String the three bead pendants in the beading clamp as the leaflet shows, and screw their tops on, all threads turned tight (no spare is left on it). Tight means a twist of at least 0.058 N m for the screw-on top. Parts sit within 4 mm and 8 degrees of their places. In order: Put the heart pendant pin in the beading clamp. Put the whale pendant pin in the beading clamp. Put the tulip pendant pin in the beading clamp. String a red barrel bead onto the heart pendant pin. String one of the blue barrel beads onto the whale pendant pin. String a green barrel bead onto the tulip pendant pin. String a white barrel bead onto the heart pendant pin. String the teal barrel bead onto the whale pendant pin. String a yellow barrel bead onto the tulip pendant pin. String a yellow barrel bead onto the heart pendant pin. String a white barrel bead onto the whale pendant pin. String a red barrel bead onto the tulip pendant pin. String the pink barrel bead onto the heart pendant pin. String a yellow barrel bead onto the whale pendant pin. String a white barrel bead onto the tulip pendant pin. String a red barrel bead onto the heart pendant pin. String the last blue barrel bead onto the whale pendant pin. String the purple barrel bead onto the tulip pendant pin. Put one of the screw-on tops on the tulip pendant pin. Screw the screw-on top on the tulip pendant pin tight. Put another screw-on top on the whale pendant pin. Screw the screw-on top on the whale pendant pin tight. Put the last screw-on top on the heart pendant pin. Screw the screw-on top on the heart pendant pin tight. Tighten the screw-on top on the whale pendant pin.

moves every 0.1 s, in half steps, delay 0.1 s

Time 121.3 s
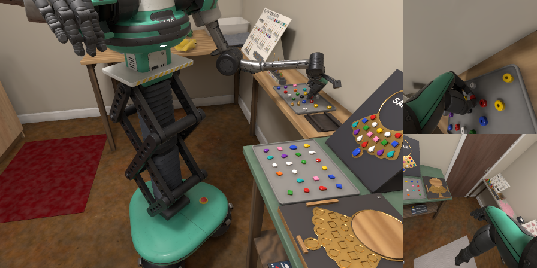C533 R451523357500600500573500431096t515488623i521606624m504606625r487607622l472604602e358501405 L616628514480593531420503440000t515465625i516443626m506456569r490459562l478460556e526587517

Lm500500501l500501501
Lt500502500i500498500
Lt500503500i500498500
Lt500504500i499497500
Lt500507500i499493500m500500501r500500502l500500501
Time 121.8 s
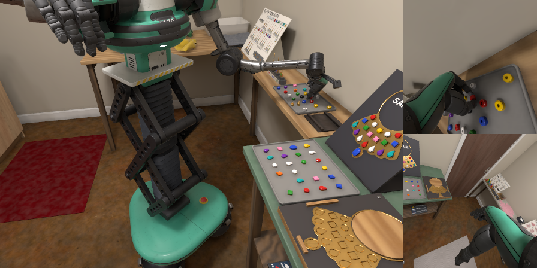C533 R451523357500600500573500431096t515488623i521606624m504606625r487607622l472604602e358501405 L616628514480593531420503440004t515467625i516440626m506456571r490459562l478461556e526587517

Lt500507499i499495499m500500502l501500502
Lm500500502
Lt501502500m500500502r500500502l501500502
Lt501498500i499500500m500500502
Lt500497500i500501500l500500501
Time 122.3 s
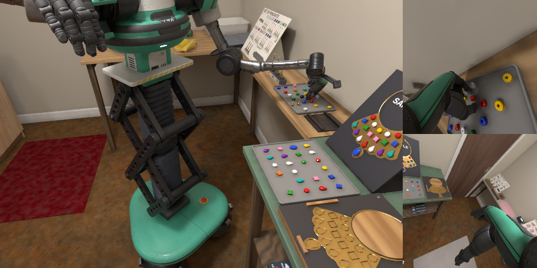C533 R451523357500600500573500431096t515488623i521606624m504606625r487607622l472604602e358501405 L616628514480593531420503440013t515474624i515436625m506456574r490459565l479461559e526587517

L500490500t500496500r500501501
L500474500t500499500i500499500
L500468500497506500500t500501500
L498474501493516498500
L498486501489524496500
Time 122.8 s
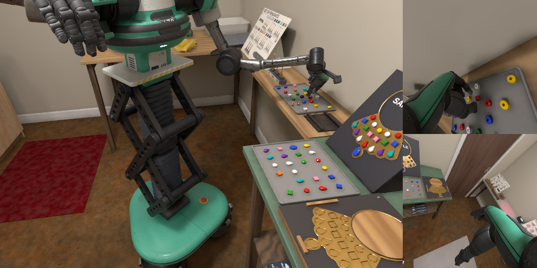C533 R451523357500600500573500431096t515488623i521606624m504606625r487607622l472604602e358501405 L616623514482594529417502444011t515472624i515435625m506456574r490460566l479461559e525587519

L498492504485530495500
L498496504483532496500
L497496503483532496500
L498496501482532494500
L500498503480532496500
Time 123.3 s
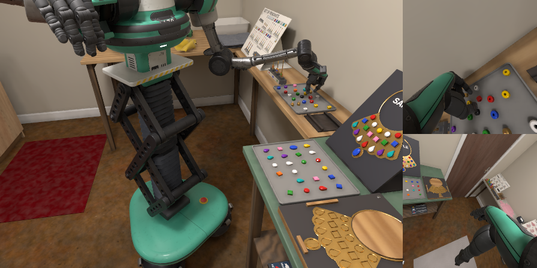C533 R451523357500600500573500431096t515488623i521606624m504606625r487607622l472604602e358501405 L616621514494598519404500471012t515472624i515435625m506456574r490460566l479461559e516590528

L498498504482534497500
L498498504482534494500
L498498504482532494500
L498498504482532494500
L500498503482532497500
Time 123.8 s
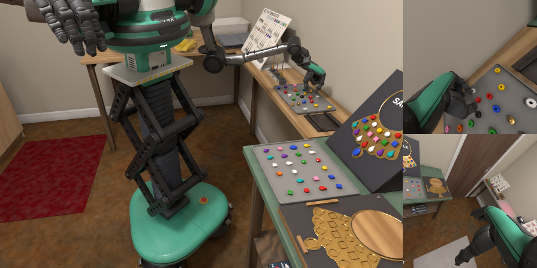C533 R451523357500600500573500431096t515488623i521606624m504606625r487607622l472604602e358501405 L616621514502600503400502502012t515472624i515435625m506456574r490460566l479461559e511590537

L501500504482532500500
L501500504483532504500
L501502504484532506500
L503502503484532509500
L503504503484532509500
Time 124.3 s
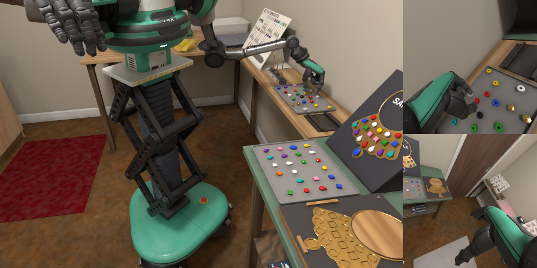C533 R451523357500600500573500431096t515488623i521606624m504606625r487607622l472604602e358501405 L616621515496599487405501532012t515472624i515435625m506456574r490460566l479461559e514586546

L503502503484534509500
L503502503484534509500
L503502503484532509500
L503504503484532509500
L504504502484532509500
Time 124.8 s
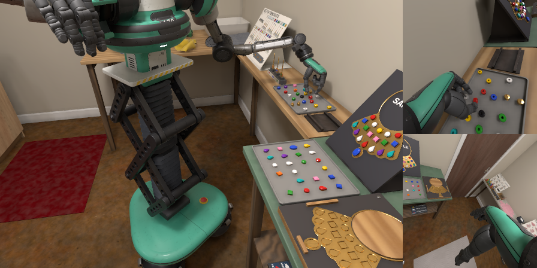C533 R451523357500600500573500431096t515488623i521606624m504606625r487607622l472604602e358501405 L616622515483596476420501560012t515472624i515435625m506456574r490460566l479461559e524581550

L503502500485532510500
L501502502487530509500
L501502502488526508500
L501502502491518505500
hold
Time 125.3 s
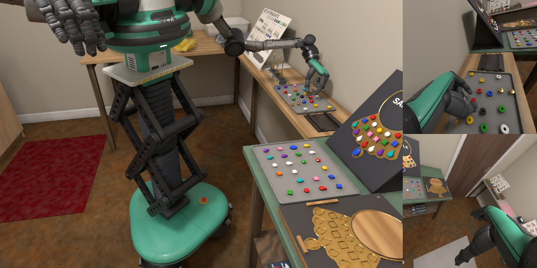C533 R451523357500600500573500431096t515488623i521606624m504606625r487607622l472604602e358501405 L616622515469591471438504578012t515472624i515435625m506456574r490460566l479461559e535576548

L500500500498502501500
hold
hold
hold
hold
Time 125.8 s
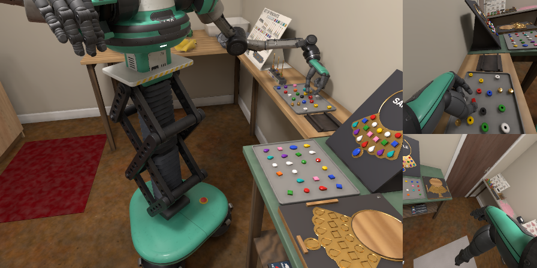C533 R451523357500600500573500431096t515488623i521606624m504606625r487607622l472604602e358501405 L616622515469590470438504579012t515472624i515435625m506456574r490460566l479461559e536575548

hold
L500504500
L499508498
L499510498
L499510498
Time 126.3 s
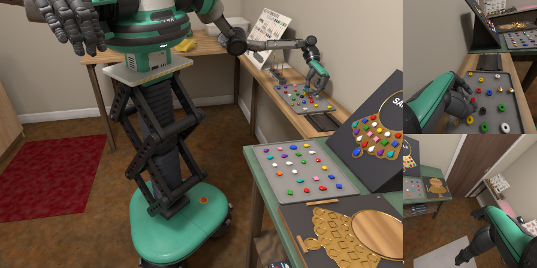C533 R451523357500600500573500431096t515488623i521606624m504606625r487607622l472604602e358501405 L616624515469590470438504579012t515472624i515435625m506456574r490460566l479461559e536575547

L500510500
L500510500
L499510498
L499508498
L500506500
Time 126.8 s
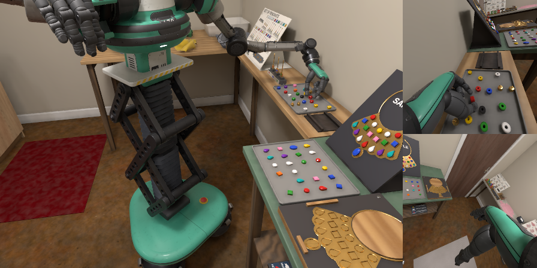C533 R451523357500600500573500431096t515488623i521606624m504606625r487607622l472604602e358501405 L616626514469590470438504579012t515472624i515435625m506456574r490460566l479461559e536576547

L500506500
L500506500
L500506500
L500500500
hold
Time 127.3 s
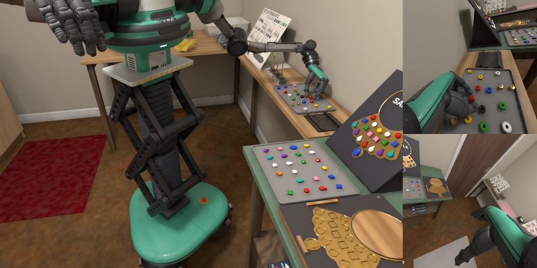C533 R451523357500600500573500431096t515488623i521606624m504606625r487607622l472604602e358501405 L616627514469590470438504579012t515472624i515435625m506456574r490460566l479461559e536575546

hold
hold
hold
hold
hold
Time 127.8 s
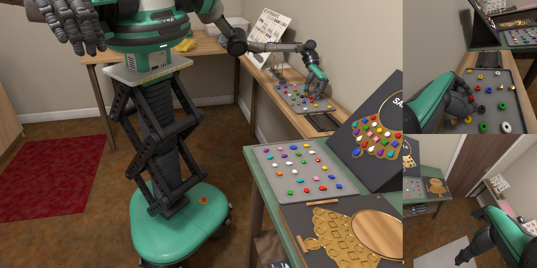C533 R451523357500600500573500431096t515488623i521606624m504606625r487607622l472604602e358501405 L616627514469590470438504579012t515472624i515435625m506456574r490460566l479461559e536576546

hold
Lt499498501i500503500
Lt500496500i501505500
Lt500495500
Lt500494500i501505500
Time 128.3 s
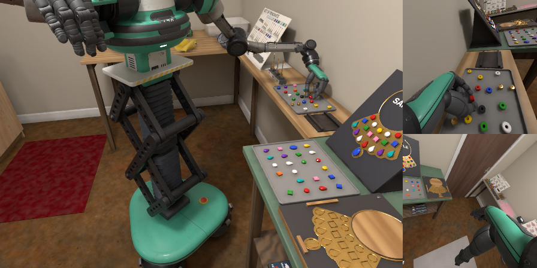C533 R451523357500600500573500431096t515488623i521606624m504606625r487607622l472604602e358501405 L616627514469590470438504579007t515469624i516439626m506456574r490460566l479461559e536576546

Li500505500
Lt500499500i500502500
Lt500497498i500503498m500500498r500500499l500500499
Lm500500497r500500498l500500498
Lt500493499i501506499r500500497
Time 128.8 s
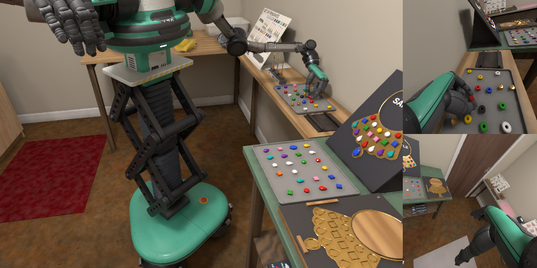C533 R451523357500600500573500431096t515488623i521606624m504606625r487607622l472604602e358501405 L616628514469590470438504579005t515468624i516441625m506456573r490460565l479461559e536576546

Lm500500497l500499498
L500498500
L500490500m500500498r499499498l500499498
L500480500502500499500
L500480500506502489500
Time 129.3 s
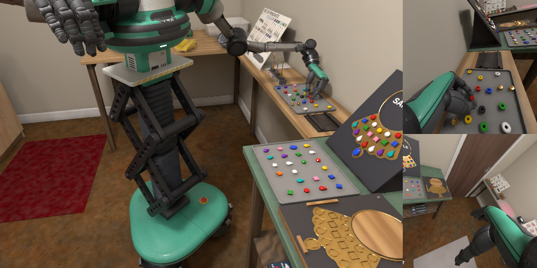C533 R451523357500600500573500431096t515488623i521606624m504606625r487607622l472604602e358501405 L616625514469591471438504579004t515467625i516441626m506456570r490459562l478460556e536576547

L497488500512506477500
L496494498515508471500
L496498498516508470500
L495500497516508470500
L496498498516508470500
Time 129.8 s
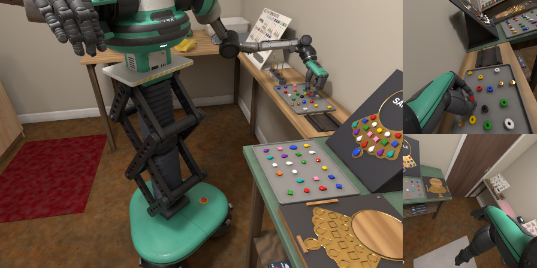C533 R451523357500600500573500431096t515488623i521606624m504606625r487607622l472604602e358501405 L616624514492599485445508583004t515467625i516441626m506456569r490459561l478460555e527579551

L496498498518508469500
L496500498516506467500
L495502497515506468500
L496500498516508470500
L496502498516508470500
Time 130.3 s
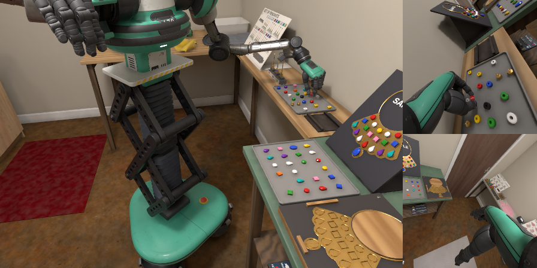C533 R451523357500600500573500431096t515488623i521606624m504606625r487607622l472604602e358501405 L616624515521598501453509588004t515467625i516441626m506456569r490459561l478460555e516582553

L496502498516508470500
L496502498516508470500
L496502498518508469500
L496502498518506469500
L496502498516506470500
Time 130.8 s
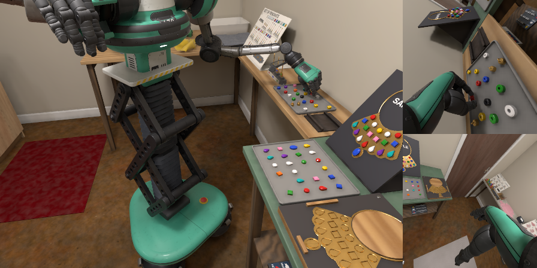C533 R451523357500600500573500431096t515488623i521606624m504606625r487607622l472604602e358501405 L616624515548587514462506592004t515467625i516441626m506456569r490459561l478460555e506584555

L496504498515508471500
L494508500513506473500
L498512501508504482500
L500516500e493504492
L500510500
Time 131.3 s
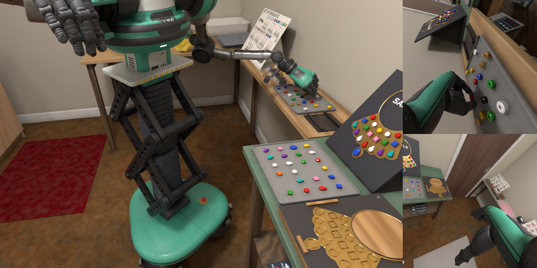C533 R451523357500600500573500431096t515488623i521606624m504606625r487607622l472604602e358501405 L616627515564574519467504594004t515467625i516441626m506456569r490459561l478460555e500585554

L500504500
hold
hold
hold
L500502500
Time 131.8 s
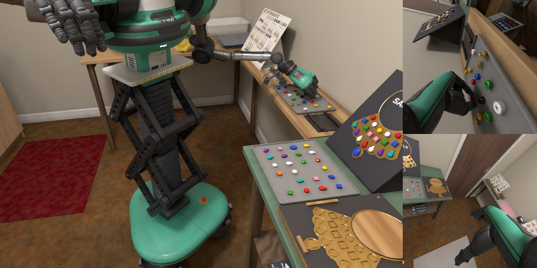C533 R451523357500600500573500431096t515488623i521606624m504606625r487607622l472604602e358501405 L616627515564574519467504594004t515467625i516441626m506456569r490459561l478460555e500585554

L502504499
L502506499t502494498
L500506500
L500504500
L500500500
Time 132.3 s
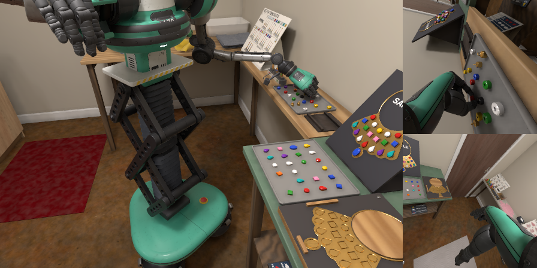C533 R451523357500600500573500431096t515488623i521606624m504606625r487607622l472604602e358501405 L616628515564574519467504594004t515467625i516441626m506456569r490459561l478460555e500585554

L500498500
hold
hold
hold
hold
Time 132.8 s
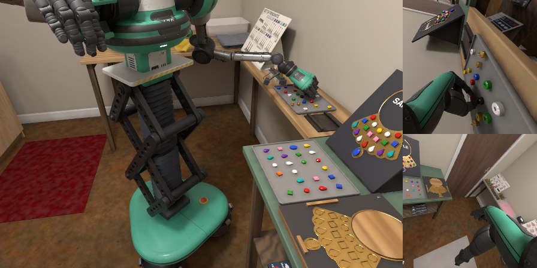C533 R451523357500600500573500431096t515488623i521606624m504606625r487607622l472604602e358501405 L616628515564575519467504594004t516467625i516441626m506456569r490459561l478460555e500585554

Lt500497499i500503499
Lt500499500i500501500
Lt500501500i500499500
Lt500502500i500498500
Lt500502500i500498500
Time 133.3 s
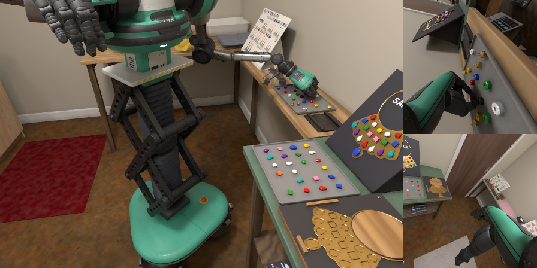C533 R451523357500600500573500431096t515488623i521606624m504606625r487607622l472604602e358501405 L616628515564575519467504594006t515469625i516440626m506456569r490459561l478460555e500585554

Lt501503500i500497500
Lt500506500i499493500m500500501r500500501l500500501
Lt500505500i499495499m500500502r500500502l500500502
Lm500501503r500501503
Lm500501503r500500502l500500502
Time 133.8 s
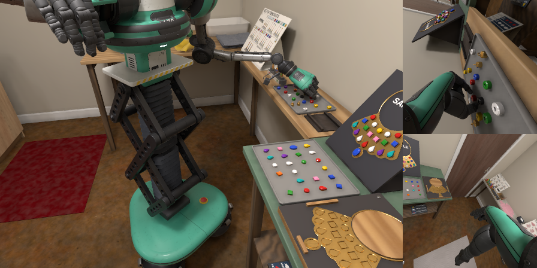C533 R451523357500600500573500431096t515488623i521606624m504606625r487607622l472604602e358501405 L616628515564575519467504594014t515474625i515434626m506456571r490460563l478460557e500585554

Lt500500499m500500502r500500502
Li500501500m500500502r500500502
L500496500t500499500
L500486500t500498500i500501500m500500501l501501501
L501480502500500506500
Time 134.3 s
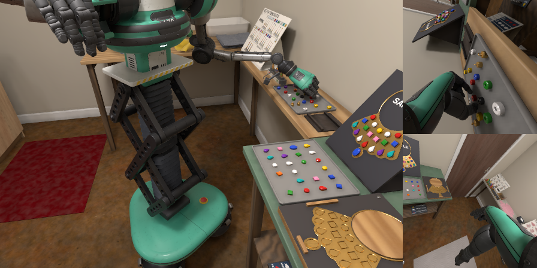C533 R451523357500600500573500431096t515488623i521606624m504606625r487607622l472604602e358501405 L616627515564575519467504594013t515474624i515434626m506457574r490460566l478460559e500585554

L503482503495498515500
L504486502491498523500
L506492500491498526500
L507494502490498525500
L505494503491498521500
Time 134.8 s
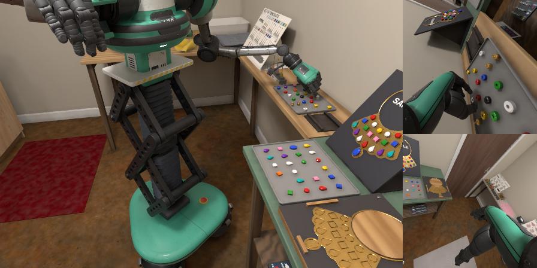C533 R451523357500600500573500431096t515488623i521606624m504606625r487607622l472604602e358501405 L617624515548587514465504593012t515473624i515434626m506457574r490460566l479461559e508583555

L503494503493500517500
L501496502496500511500
hold
hold
hold
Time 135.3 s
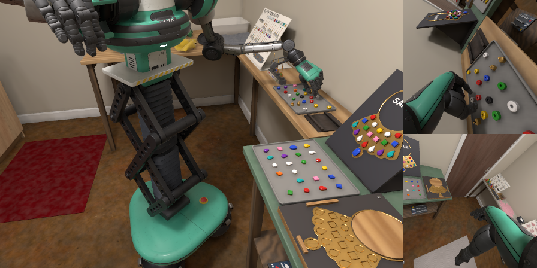C533 R451523357500600500573500431096t515488623i521606624m504606625r487607622l472604602e358501405 L617624515540591512464504593012t515473624i515434626m506457574r490460566l479461559e511582556

hold
hold
hold
L500502500
L499506498
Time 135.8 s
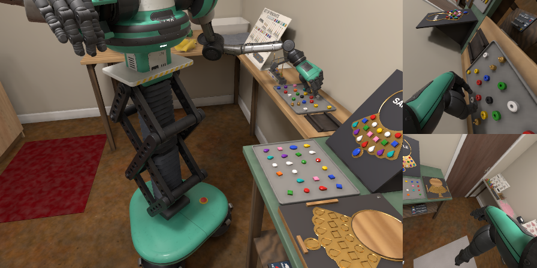C533 R451523357500600500573500431096t515488623i521606624m504606625r487607622l472604602e358501405 L617624515540591512464504593012t515473624i515434626m506457574r490460566l479461559e511582556

L499510498
L499510498
L499510498
L500510500
L500510500
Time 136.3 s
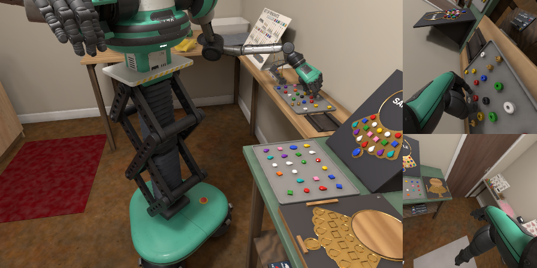C533 R451523357500600500573500431096t515488623i521606624m504606625r487607622l472604602e358501405 L617627515540591512464504593012t515473624i515434626m506457574r490460566l479461559e511583555

L500510500
L500508500
L500508500
L500500500
hold
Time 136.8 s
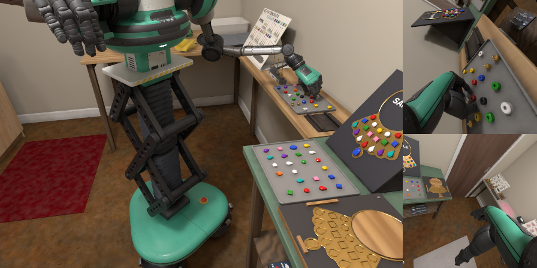C533 R451523357501600500573500431096t515488623i521606624m504606625r487607622l472604602e358501405 L616628515540591512464504593012t514472624i515434626m506457574r490460566l479461559e511583555

Lt501500501
hold
hold
hold
L500502500499500498500
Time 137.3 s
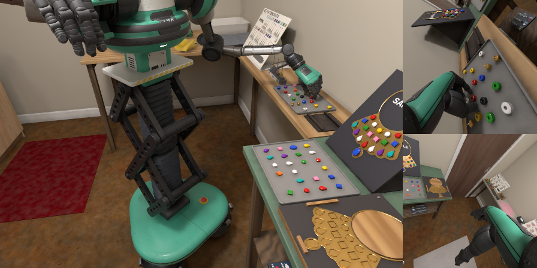C533 R451523357500600500573500431096t515488623i521606624m504606625r487607622l472604602e358501405 L617628515540591512464504593011t515472625i515434626m506457574r490460566l479461559e511583555

Lt500496500i500503500
Lt500494500i500505500
Lt500493500i500505500
Lt501493500i500506500
Lt501493500i500506500
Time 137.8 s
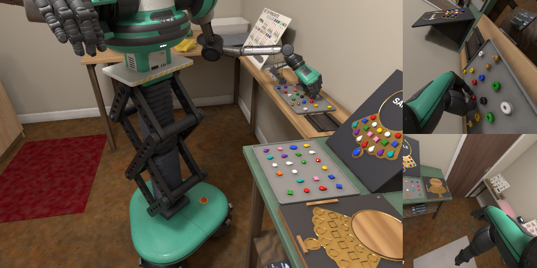C533 R451523357500600500573500431096t515488623i521606624m504606625r487607622l472604602e358501405 L617628515541590511464505593005t514467625i515439626m506457574r490460566l479461559e510583555

Lt502495498i501505498m500500499r500500499
Li501504498m500500497r500499498l500500498
Lr500500497
Lm500500497l500500497
Lm500500498r500500498
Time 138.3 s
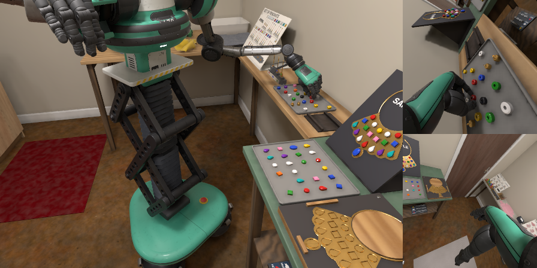C533 R451523357500600500573500431096t515488623i521606624m504606625r487607622l472604602e358501405 L617628515541591511464505593004t514467624i516440625m507457571r490460563l478461557e510583555

L500498500
L500488500
L500476500
L500470500
L500472500
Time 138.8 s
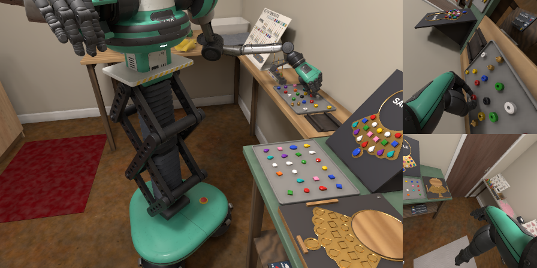C533 R451523357500600500573500431096t515488623i521606624m504606625r487607622l472604602e358501405 L617624515541591511464505593004t515467624i516439625m507456570r490460562l478461556e510582556

L501484502
hold
hold
hold
L494488518t499496499m500500499r500499499
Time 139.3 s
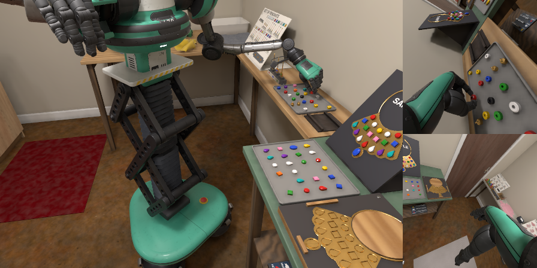C533 R451523357500600500573500431096t515488623i521606624m504606625r487607622l472604602e358501405 L617622515541591511464505593004t515467624i516439625m507456570r490460562l478461556e511582557

L487476537
L480466560
L475456578
L473450587
L472450590e471480531
